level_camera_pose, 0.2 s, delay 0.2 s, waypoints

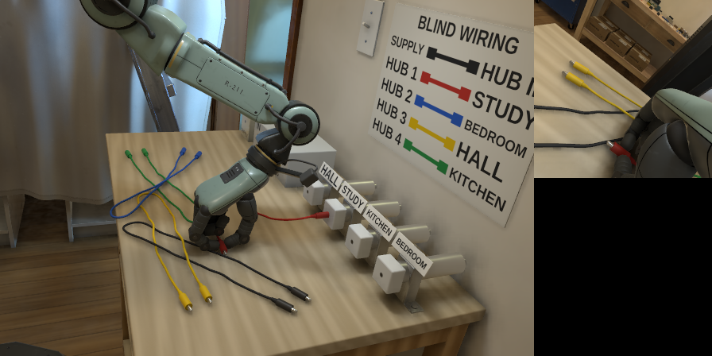R -32 477 678, 0 100 0, -94 -1 -35, 0, tips 22 43 129, 24 70 130, 8 52 90, -14 49 79. Base. Camera 1315, 5 44 90, 99 -11 0
R492619420500600500406499465000t500500500i500500500m500500500r500500500 B500500500

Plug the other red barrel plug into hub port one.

R492620420500600500406500465001t503521487i504480488m500500494r500500495
